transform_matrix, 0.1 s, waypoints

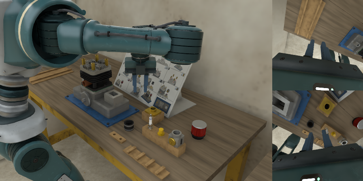R 357 -211 181, 0 0 -100, 73 -69 0, 28. L 315 471 262, 1 -1 -100, 23 -97 1, 22. Base. Camera -237 -821 619, 61 65 -46, 73 -69 0
right matrix: 0.686 0.728 0.001 0.357 0.728 -0.686 0.003 -0.211 0.003 -0.001 -1.000 0.181; gripper: 0.028
left matrix: 0.974 0.225 0.005 0.315 0.225 -0.974 -0.012 0.471 0.003 0.012 -1.000 0.262; gripper: 0.022
base: 0.000 0.000 0.000

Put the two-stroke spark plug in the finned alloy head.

right matrix: 0.516 0.857 -0.003 0.351 0.857 -0.516 -0.008 -0.267 -0.008 0.002 -1.000 0.139
left matrix: 0.974 0.225 0.005 0.315 0.225 -0.974 -0.011 0.471 0.003 0.012 -1.000 0.261
